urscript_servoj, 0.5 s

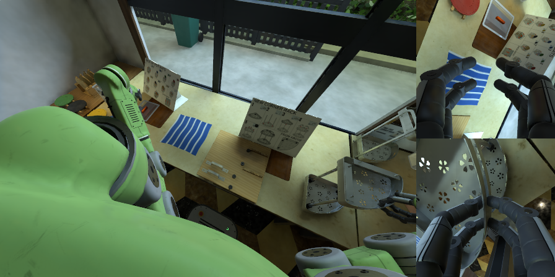R joints 52 20 62 21 150 131 -141, 469 -565 302, 22 21 -95, -66 -69 -31, 0, tips 19 -5 146, 18 8 146, -18 8 146, -18 -5 146. L joints 51 -17 78 71 138 124 -64, 397 583 409, 34 41 -85, 77 39 50, 27, tips 18 21 147, 18 -21 147, -18 -21 147, -18 21 147. Torso joints 829. Base. Camera 95 30 901, 47 24 -85, 45 -89 0
servoj([0.9034, 0.3539, 1.0735, 0.3724, 2.6259, 2.2929, -2.4656]) # right
rq_move(255) # right
set_thumb([0.019, -0.005, 0.146]) # right
set_index([0.018, 0.008, 0.146]) # right
set_middle([-0.018, 0.008, 0.146]) # right
set_ring([-0.018, -0.005, 0.146]) # right
servoj([0.8965, -0.3054, 1.3695, 1.2406, 2.4022, 2.1667, -1.1207]) # left
rq_move(201) # left
set_thumb([0.018, 0.021, 0.147]) # left
set_index([0.018, -0.021, 0.147]) # left
set_middle([-0.018, -0.021, 0.147]) # left
set_ring([-0.018, 0.021, 0.147]) # left
set_torso([0.829])
set_base([0.000, 0.000, 0.0000])

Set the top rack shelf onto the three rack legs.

servoj([0.9025, 0.3495, 1.0321, 0.3892, 2.6527, 2.2468, -2.4438]) # right
set_thumb([0.019, -0.006, 0.146]) # right
set_base([0.000, 0.000, 0.0001])
